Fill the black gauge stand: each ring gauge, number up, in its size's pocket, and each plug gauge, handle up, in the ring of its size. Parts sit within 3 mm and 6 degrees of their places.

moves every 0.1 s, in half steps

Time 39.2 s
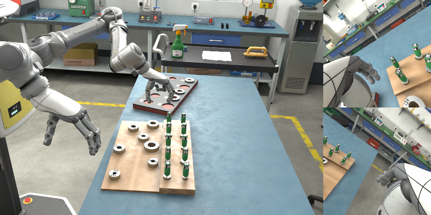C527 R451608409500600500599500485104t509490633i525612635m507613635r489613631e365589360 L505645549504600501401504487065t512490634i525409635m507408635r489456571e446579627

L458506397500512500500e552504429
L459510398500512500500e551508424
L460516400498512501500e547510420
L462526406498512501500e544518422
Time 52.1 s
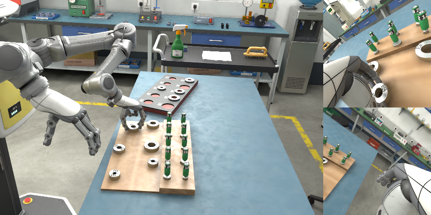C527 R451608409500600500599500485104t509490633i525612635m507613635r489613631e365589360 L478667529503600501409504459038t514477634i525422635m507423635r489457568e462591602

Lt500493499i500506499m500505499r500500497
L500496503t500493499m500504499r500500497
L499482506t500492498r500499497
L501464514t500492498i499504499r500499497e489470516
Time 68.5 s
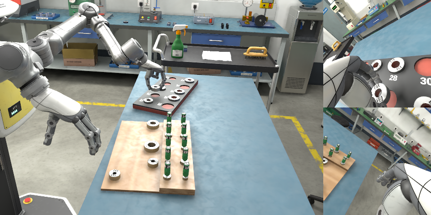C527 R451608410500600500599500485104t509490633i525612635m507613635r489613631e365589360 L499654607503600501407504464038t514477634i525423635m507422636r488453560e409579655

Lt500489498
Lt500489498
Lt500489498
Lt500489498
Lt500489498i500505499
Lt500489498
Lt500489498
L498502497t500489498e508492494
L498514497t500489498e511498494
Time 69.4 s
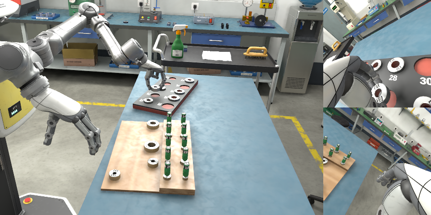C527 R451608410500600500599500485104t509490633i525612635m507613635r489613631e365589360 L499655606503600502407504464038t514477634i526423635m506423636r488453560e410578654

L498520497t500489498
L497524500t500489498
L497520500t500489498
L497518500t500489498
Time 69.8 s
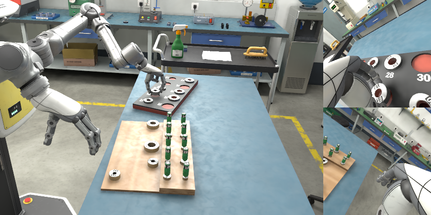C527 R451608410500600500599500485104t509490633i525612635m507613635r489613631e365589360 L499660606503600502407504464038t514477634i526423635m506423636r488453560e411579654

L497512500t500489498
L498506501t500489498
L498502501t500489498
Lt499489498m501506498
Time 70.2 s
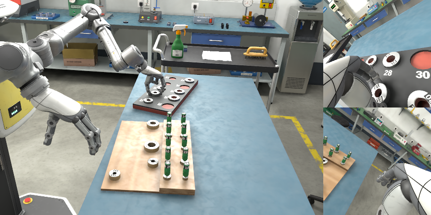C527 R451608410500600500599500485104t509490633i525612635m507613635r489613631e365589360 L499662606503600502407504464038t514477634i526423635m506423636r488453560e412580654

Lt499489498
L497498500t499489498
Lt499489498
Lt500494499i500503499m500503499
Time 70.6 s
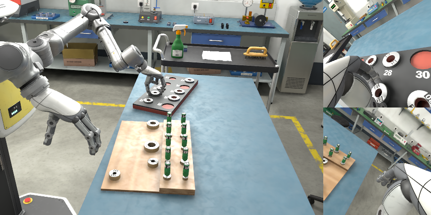C527 R451608410500600500599500485104t509490633i525612635m507613635r489613631e365589360 L499662606503600502407504464038t514477634i526423635m507423635r488453560e412580654

Lt500501500i499500500m500501500
L499496498i500499500m500499500
Lt500501500
L497488500i500499500m500499500
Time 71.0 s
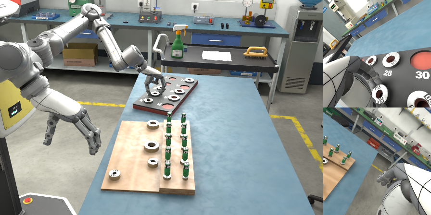C527 R451608410500600500599500485104t509490633i525612635m507613635r489613631e365589360 L499662606503600502407504464041t514479634i526422635m507421636r488453560e412580654

L497476500500498500500t500501500i500498500m500499500
L498470484500494500500t499504500i500494500m500495500r500501501
L499472456500486500500t499508500i500491500m500491500r500502505
L500480430500476500500t498510500i500490500m500490500r501503507
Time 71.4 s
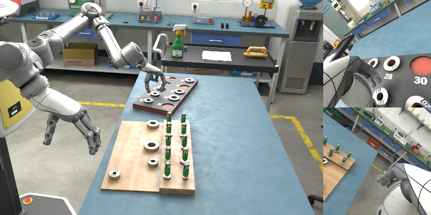C527 R451608410500600500599500485104t509490633i525612635m507613635r489613631e365589360 L499658604503600501408504461047t513481634i526418635m507418636r488454561e414579652

L499488416500468500500t498511500i500490500m500489500r501502507e589490446
L500494410500464500500i500492500r500501506e600490430
L499494408500462500500e602492419
L497496410501462502500r500500502e596494415
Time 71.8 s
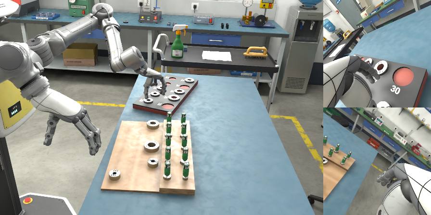C527 R451608409500600500599500485104t509490633i525612635m507613635r489613631e365589360 L499656584503600502422504438072t511493634i526405635m507405636r489456570e432577640

L497496410501462502500e592494406
L499498408500462500500e586496401
L500500410500464500500e576498398
L498500411500464500500
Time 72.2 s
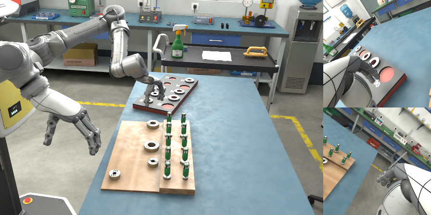C527 R451608409500600500599500485104t509490633i525612635m507613635r489613631e365589360 L499655565503600503441504419073t511494634i526405635m507405636r489456571e449576620

L498500411501462502500
L498500411501462502500e553498388
L498502411500464500500e540476377
L498506421500470500500e526468385
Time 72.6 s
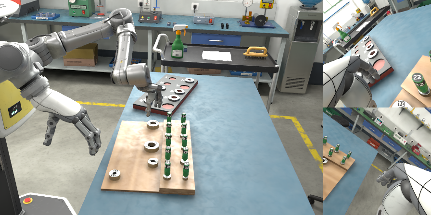C527 R451608409500600500599500485104t509490633i525612635m507613635r489613631e365589360 L499656549501600504463504407073t511494634i526405635m507405636r489456571e460574597

L499508438500480500500e517480410
L497508462500490500500e510496447
hold
L498500501
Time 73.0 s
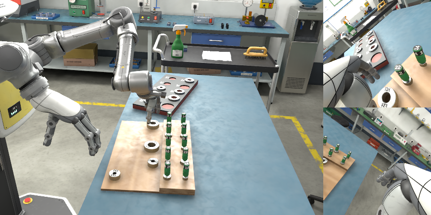C527 R451608409500600500599500485104t509490633i525612635m507613635r489613631e365589360 L498658537501600504475505403073t511494634i526405635m507405636r489456571e462571584

hold
hold
hold
hold
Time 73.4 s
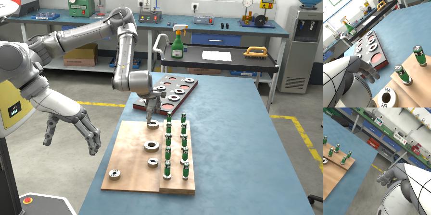C527 R451608409500600500599500485104t509490633i525612635m507613635r489613631e365589360 L499658537501600504475504403073t511494634i526405635m507405636r489456571e462571584

L501500504
hold
hold
L497498502
hold
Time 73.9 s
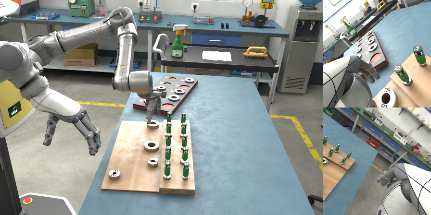C527 R451608409500600500599500485104t509490633i525612635m507613635r489613631e365589360 L499658537501600504475504403073t511494634i526405635m507405636r489456571e462571585

L498500501t500499500i500502500m499502500
L500512503t501495500i500505500m499505500
L498526504t501492500i500509500m500508500
L497532502t502490500i500510500m500510500
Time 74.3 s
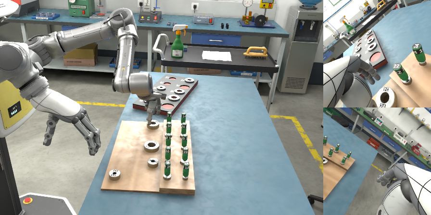C527 R451608409500600500599500485104t509490633i525612635m507613635r489613631e365589360 L499661537501600504475504403063t512490634i526410635m507410636r489456571e463573584

L497532502t502490500i500511500m500511499
L497526502t502491500i500505500m500506499
L497518502t500497500i500504500m500504500
L498508501t500499500i499501500m500501500
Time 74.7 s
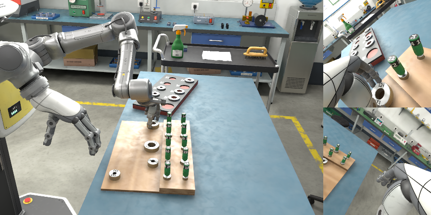C527 R451608409500600500599500485104t509490633i525612635m507613635r489613631e365589360 L499666537501600504475504403047t513482634i526418635m507418635r489456571e464577584

Lt500494499i499504499m500504499r500500498
Lt501490498i499505499m500505498r500500497
Lt501489499m500505499r500500497
Lt501488499i500506500m500506499r500500497
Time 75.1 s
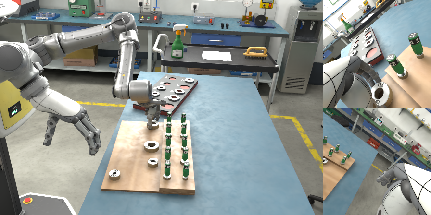C527 R451608409500600500599500485104t509490633i525612635m507613635r489613631e365589360 L499667537501600504475504403047t513482634i525419635m507419635r489456568e464577584

Lt501488499r500500497
Lt501489498r500500497
L498498504t501488498i499506499r500499497
L500482507t501488499r500499497
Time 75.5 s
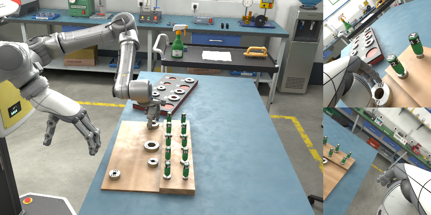C527 R451608409500600500599500485104t509490633i525612635m507613635r489613631e365589360 L499666537501600504475504403046t513482634i526420636m507419635r489456565e464577584

L504464515500504500500t501488499r500499497
L513452540499510498500t501488499
L524452569499516498500t501488498r500499498
L534462592500520500500t501488498e470480580
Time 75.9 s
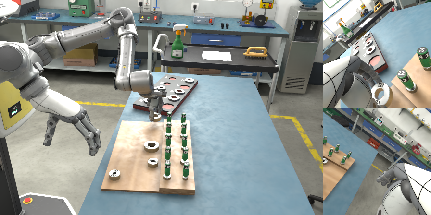C527 R451608409500600500599500485104t509490633i525612635m507613635r489613631e365589360 L502659545502600504469504405046t513482634i526420636m507419635r489455561e461572593

L536474601500522500500t501488498r500499499e467488582
L538482604500522500500t501488498e464494585
L538488604500522500500t501488498e461500582
L538492604500524500500t501488498e460506577
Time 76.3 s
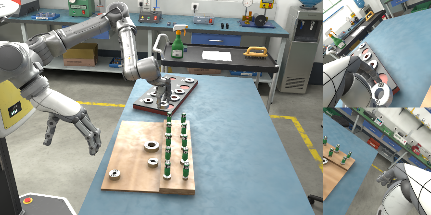C527 R451608409500600500599500485104t509490633i525612635m507613635r489613631e365589360 L509655563501600503456504410046t513482634i526420636m507419635r489454560e453570611

L538494604499524498500t501488499e460510573
L539496606500522497500t501488499e457510570
L539498606500522497500t501488499e460514563
L541498604499522498500t501488498e459514558
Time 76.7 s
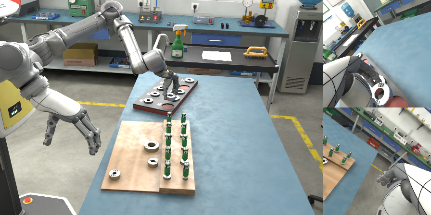C527 R451608409500600500599500485104t509490633i525612635m507613635r489613631e365589360 L519654587502600503440504420046t513482634i526420636m507419635r489454560e444572626

L538496604499524498500t501488498e461514552
L538498604500524497500t501488498e464514545
L540496603500522497500t501488498
L540496603499522498500t501488498
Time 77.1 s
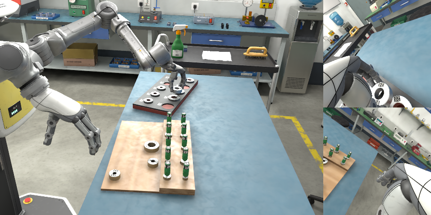C527 R451608410500600500599500485104t509490633i525612635m507613635r489613631e365589360 L528654609502600503427503432046t513482634i526420636m507419635r489454560e436574636

L540498603499522498500t501488499
L538496601500522497500t501488499e483510518
L536496595500520497500t501488499
L529494576500514497500t501488498
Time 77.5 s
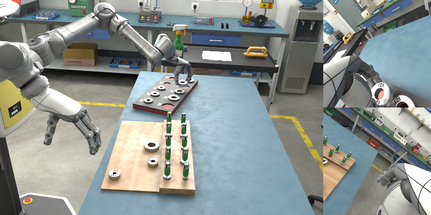C527 R451608410500600500599500485104t509490633i525612635m507613635r489613631e365589360 L536655630502600502417503444046t513482634i526420636m507419635r489454560e431577641

L520496553500508497500
L510496527
hold
hold
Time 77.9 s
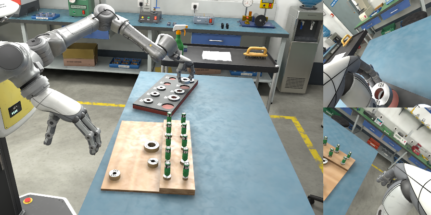C527 R451608410500600500599500485104t509490633i525612635m507613635r489613631e365589360 L539655637503600502415504447046t513482634i526420636m507419635r489454560e431578641

hold
L499496498
hold
L499496498
L498496497
hold
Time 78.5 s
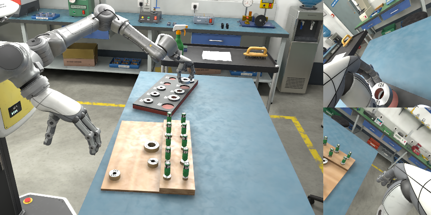C527 R451608410500600500599500485104t509490633i525612635m507613635r489613631e365589360 L539655637503600502415504447046t513482634i526420636m507419635r489454560e431578641

hold
hold
L497506500
L497516500497500500500
L497522500
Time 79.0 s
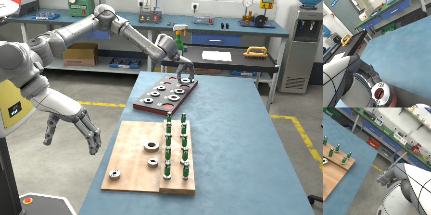C527 R451608410500600500599500485104t509490633i525612635m507613635r489613631e365589360 L539656636503600502415504447046t513482634i526420636m507419635r489454560e431579641

L498522501
L497518500499500498500
L497512500
L497508500
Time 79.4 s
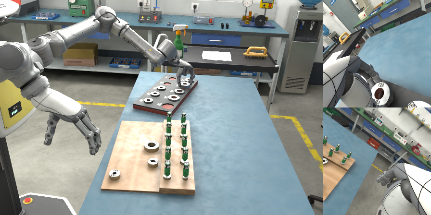C527 R451608410500600500599500485104t509490633i525612635m507613635r489613631e365589360 L539661636504600500415504447046t513482634i526420636m507419635r489454560e432581642

L497504500
hold
hold
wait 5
L496496501t500494499i500503499m500503499
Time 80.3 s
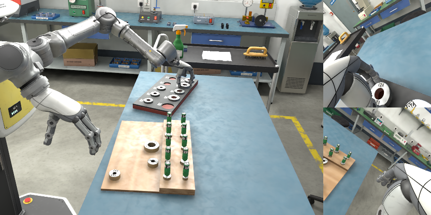C527 R451608410500600500599500485104t509490633i525612635m507613635r489613631e365589360 L539662636504600501415504447046t513482634i526420636m507419635r489454560e432582642

Lt500500499i500501500m500501500
L497494500t500501500i500499500m500499500
L499492498
L497480500i500498500m500498500
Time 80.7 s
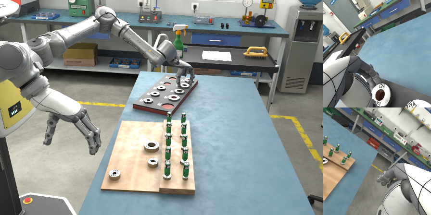C527 R451608410500600500599500485104t509490633i525612635m507613635r489613631e365589360 L539661636504600500415504447049t513484634i526419636m507418635r489454560e432581642

L498468497500498500500t500501500i500498500
L493450480500496500500t499504500i500494500m500494500r500501504e500476493
L487442460500492500500t499507500i500491500m500492500r500501506e500470490
L478444431501488502500t499509500i500489500m500490500r500501506e504470485
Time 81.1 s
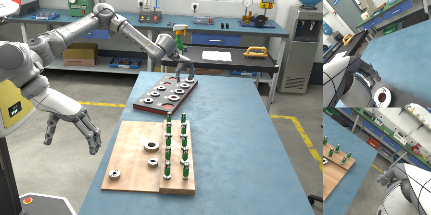C527 R451608410500600500599500485104t509490633i525612635m507613635r489613631e365589360 L537651631504600501418504443062t512489634i526411636m507411635r489455565e430577641

L473454408501484502500t498510500i500489500m500489500r500501506e513472478
L471466394501482502500t499506500r500501505
L468474391500482500500
L467484390500482503500r500501502
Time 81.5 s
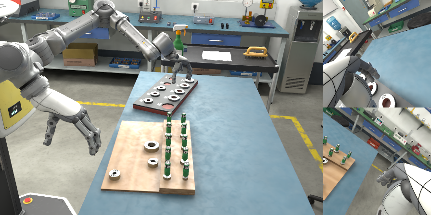C527 R451608409500600500599500485104t509490633i525612635m507613635r489613631e365589360 L532645612504600502424504435078t511496634i526402636m507402635r489456570e433572637

L467486390500482503500e541480452
L469490388500482503500e545478444
L468492387501482502500e548480437
L468494387501482502500e548484431
